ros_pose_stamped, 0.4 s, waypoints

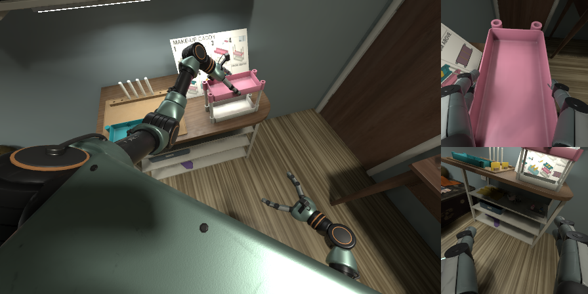R 387 -99 36, 46 82 -35, 89 -40 23, 126, tips 0 -75 146, 12 74 147, -12 74 147. L 730 257 182, 50 -49 -71, -71 -71 -1, 114, tips 0 66 146, 12 -65 147, -12 -65 147. Base. Camera 115 30 677, 47 22 -86, 43 -90 0
right_pose: {position: {x: 0.3866, y: -0.0994, z: 0.0359}, orientation: {x: -0.651, y: -0.500, z: -0.524, w: 0.227}}
right_gripper: {position: 0.1261}
right_thumb: {thumb_x: 0.0000, thumb_y: -0.0749, thumb_z: 0.1456}
right_index: {index_x: 0.0115, index_y: 0.0736, index_z: 0.1467}
right_middle: {middle_x: -0.0115, middle_y: 0.0736, middle_z: 0.1467}
left_pose: {position: {x: 0.7297, y: 0.2571, z: 0.1815}, orientation: {x: 0.853, y: -0.355, z: 0.355, w: 0.142}}
left_gripper: {position: 0.1140}
left_thumb: {thumb_x: 0.0000, thumb_y: 0.0659, thumb_z: 0.1460}
left_index: {index_x: 0.0115, index_y: -0.0651, index_z: 0.1471}
left_middle: {middle_x: -0.0115, middle_y: -0.0653, middle_z: 0.1472}
base: {forward: 0.0000, left: 0.0000, turn_left: 0.000}

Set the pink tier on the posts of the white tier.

right_pose: {position: {x: 0.3864, y: -0.0994, z: 0.0360}, orientation: {x: -0.651, y: -0.500, z: -0.524, w: 0.227}}
left_pose: {position: {x: 0.7300, y: 0.2571, z: 0.1767}, orientation: {x: 0.853, y: -0.355, z: 0.355, w: 0.142}}
left_gripper: {position: 0.0990}
left_thumb: {thumb_x: 0.0000, thumb_y: 0.0287, thumb_z: 0.1473}
left_index: {index_x: 0.0115, index_y: -0.0379, index_z: 0.1494}
left_middle: {middle_x: -0.0115, middle_y: -0.0363, middle_z: 0.1503}
base: {forward: 0.0001, left: 0.0001, turn_left: 0.000}
